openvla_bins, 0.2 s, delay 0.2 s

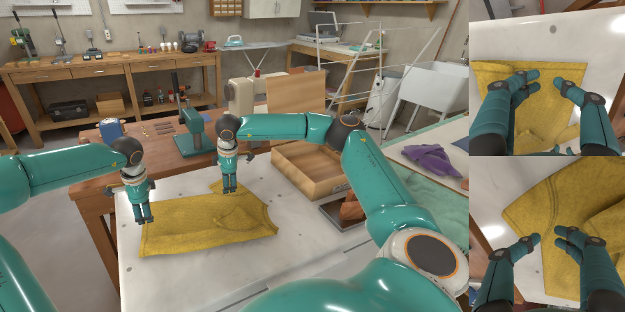R -26 94 828, -4 73 68, 23 67 -70, 21, tips 0 -18 145, 12 19 146, -12 20 146. L -256 165 723, -4 74 67, -24 -66 71, 20, tips 0 19 145, 12 -19 146, -12 -18 146. Base. Camera 1424, 0 -85 -53

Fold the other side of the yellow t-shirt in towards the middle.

124 122 141 117 130 126 53 128 128 128 128 128 128 128 128 128 125 122 142 118 129 127 48 128 128 128 128 128 128 128 128 128 128 128 128
